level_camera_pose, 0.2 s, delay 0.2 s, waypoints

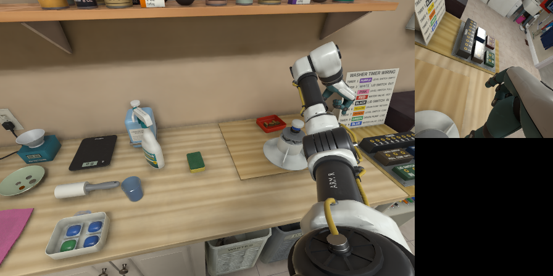R 463 375 603, -1 100 4, 100 1 -10, 62, tips 15 -6 125, 15 99 125, 6 43 74, -10 40 66, -22 39 59. Base. Head -35 40. Camera 1537, 0 65 76, 100 0 0
R616594401499600504600501490062t500500500i500500500m500500500r500500500l500500500 B500500500 E500500

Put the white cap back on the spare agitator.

R616595401499600501600501490062r500499499 E502501
